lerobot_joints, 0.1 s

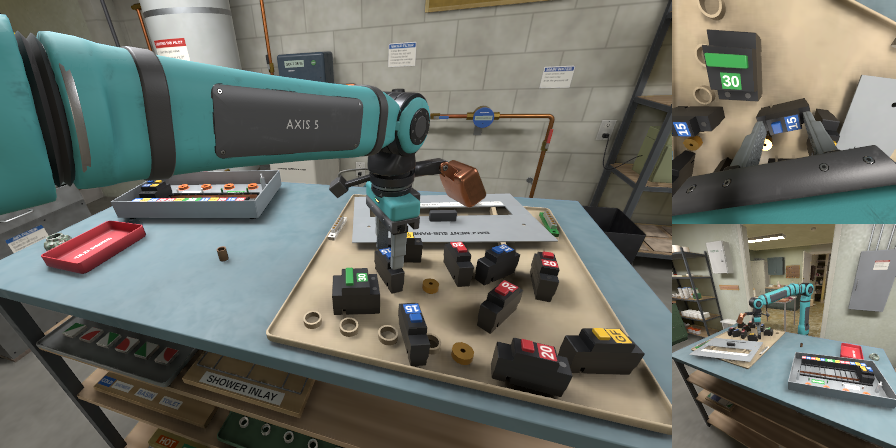R joints 6 -6 107 0 79 30, 592 -53 951, 0 0 -100, 58 81 0, 53. Base. Camera 191 -280 1268, 66 57 -49, 63 -78 -6
{"j1.pos": 5.7, "j2.pos": -5.8, "j3.pos": 106.7, "j4.pos": -0.1, "j5.pos": 79.0, "j6.pos": 29.8, "grip.pos": 48, "forward.pos": 0.0, "left.pos": 0.0, "turn_left.pos": 0.0}

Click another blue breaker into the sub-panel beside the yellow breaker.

{"j1.pos": 5.7, "j2.pos": -5.8, "j3.pos": 107.4, "j4.pos": -0.1, "j5.pos": 78.3, "j6.pos": 29.8, "grip.pos": 48, "forward.pos": -0.1, "left.pos": -0.2, "turn_left.pos": 0.0}
